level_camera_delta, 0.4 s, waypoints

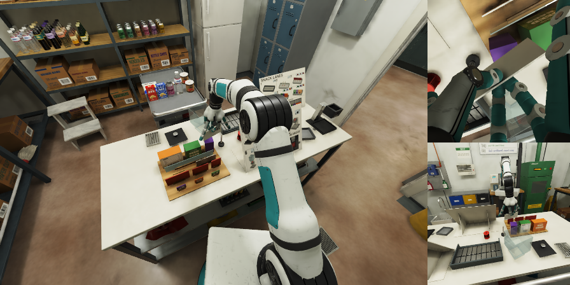R -7 643 649, -10 99 -7, -59 0 81, 1, tips 0 -5 145, 95 -31 143, 6 8 147, -6 8 147, -95 -31 143. Base. Camera 844, 0 76 65, 100 0 0

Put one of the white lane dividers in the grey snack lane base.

R499500500500500500502t500517488i504499496m489487490r512486489l496499496 B583409536
